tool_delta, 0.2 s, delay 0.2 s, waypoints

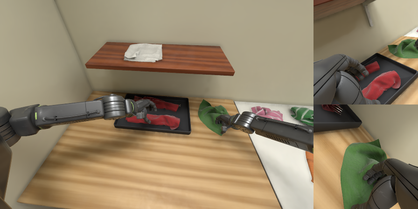R 342 598 427, 0 100 3, -7 -3 100, 50, tips 12 8 105, 18 71 106, 4 70 105, -11 71 102, -24 72 92. L -23 448 384, 41 91 2, -34 17 -92, 49, tips 13 -8 104, 18 -70 106, 3 -70 105, -10 -71 102, -23 -72 92. Base. Head 6 45. Camera 1470, 0 70 71, 100 0 0

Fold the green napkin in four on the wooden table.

R500500509500500499501t500500500i500500500m500500500r500500500l500500500 L500500500500500500499t500500500i500500500m500500500r500500500l500501500 B501500500 E500501
